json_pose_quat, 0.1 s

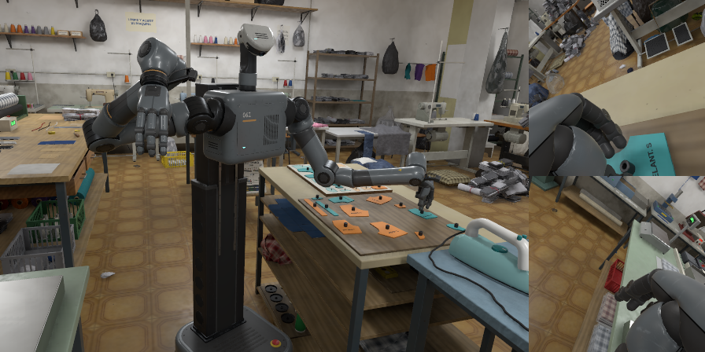R 331 -490 399, 0 0 -100, 82 -57 0, 96, tips 17 -13 122, 29 106 123, 6 107 125, -18 107 121. L 479 607 46, 0 -1 -100, 6 -100 1, 27, tips 17 -25 123, 26 -69 124, 6 -69 124, -13 -41 67. Base. Camera 1131 -904 583, -70 65 -28, 67 74 4
{"right": {"position": [0.331, -0.490, 0.399], "rotation": [0.001, -0.887, -0.463, -0.001], "gripper": 0.096, "thumb": [0.017, -0.013, 0.122], "index": [0.029, 0.106, 0.123], "middle": [0.006, 0.107, 0.125], "ring": [-0.018, 0.107, 0.121]}, "left": {"position": [0.479, 0.607, 0.046], "rotation": [0.006, 1.000, 0.030, 0.000], "gripper": 0.027, "thumb": [0.017, -0.025, 0.123], "index": [0.026, -0.069, 0.124], "middle": [0.006, -0.069, 0.124], "ring": [-0.013, -0.041, 0.067]}, "base": [0.000, 0.000, 0.000]}

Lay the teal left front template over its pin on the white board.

{"left": {"position": [0.479, 0.607, 0.042], "gripper": 0.022, "thumb": [0.017, -0.029, 0.123], "index": [0.026, -0.065, 0.124], "middle": [0.006, -0.064, 0.124], "ring": [-0.013, -0.040, 0.066]}}
